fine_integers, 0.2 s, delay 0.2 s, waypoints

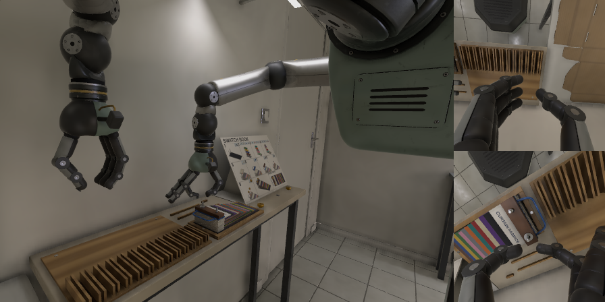R 517 10 918, 0 0 -100, 39 92 0, 20, tips 0 -20 129, 23 103 129, 0 18 131, -23 101 131. L 484 334 1040, -1 0 -100, -1 100 0, 21, tips 0 20 144, 23 -19 147, 0 -19 147, -23 -18 146. Base. Camera 28 496 1166, 63 -77 -14, -77 -64 5
51685,956,91773,6278,30760,8,2024,0,-1988,12892,2303,10276,12908,0,1805,13079,-2303,10099,13068,48418,33419,104031,196,-31344,64,2142,0,2016,14436,2303,-1922,14658,0,-1896,14665,-2303,-1846,14622,0,0,0

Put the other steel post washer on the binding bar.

51608,365,92045,6272,30791,69,1929,0,-1947,12896,2303,10267,12917,0,1726,13073,-2303,10358,12815,48443,33436,104013,186,-31301,216,2158,0,2025,14431,2303,-1929,14653,0,-1903,14660,-2303,-1807,14615,-1,3,1
